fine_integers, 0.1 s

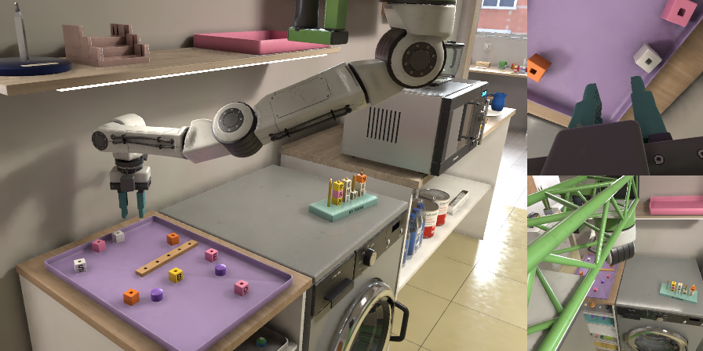R 908 286 87, 0 0 -100, 70 72 0, 33. Base. Camera -88 896 624, 62 -70 -35, -74 -67 3
90791,28581,8656,11839,29080,-30,3341,0,0,0

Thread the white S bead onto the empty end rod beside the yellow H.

90213,28372,8526,14219,27996,-36,3341,4,-2,0
